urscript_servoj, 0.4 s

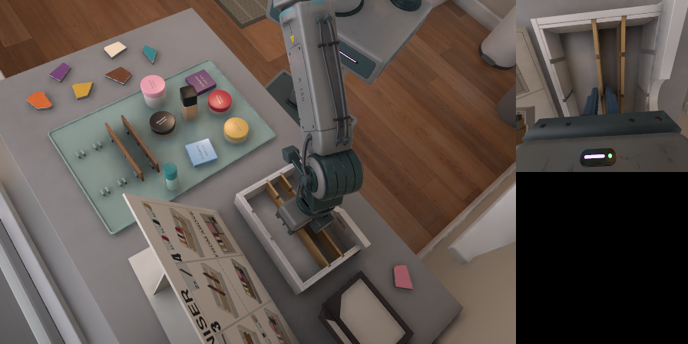R joints -2 63 44 79 -48 57 -15, 606 283 39, 1 0 -100, -95 31 -1, 13. Torso joints 529. Camera 904 291 721, -44 -18 -88, -60 78 14
servoj([-0.0410, 1.0976, 0.7707, 1.3737, -0.8371, 0.9995, -0.2634])
rq_move(224)
set_torso([0.529])

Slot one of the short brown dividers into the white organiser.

servoj([0.0764, 0.9281, 0.7767, 1.6002, -0.8694, 0.8515, -0.2353])
